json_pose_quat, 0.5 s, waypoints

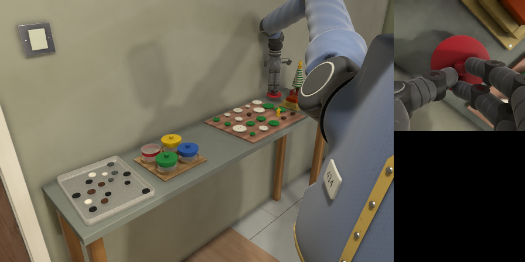R -61 -1199 65, -1 0 -100, 19 98 0, 0, tips 0 -13 176, 15 16 178, -15 2 175. Base. Camera 387 376 612, -2 -90 -44, -100 4 -3
{"arm": {"position": [-0.061, -1.199, 0.065], "rotation": [0.005, -0.094, -0.996, 0.000], "gripper": 0.000, "thumb": [0.000, -0.013, 0.176], "index": [0.015, 0.016, 0.178], "middle": [-0.015, 0.002, 0.175]}, "base": [0.000, 0.000, 0.000]}

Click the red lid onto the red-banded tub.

{"arm": {"position": [0.082, -1.066, 0.108], "rotation": [0.004, -0.094, -0.996, -0.001], "thumb": [0.000, -0.005, 0.172], "index": [0.015, 0.005, 0.174]}}
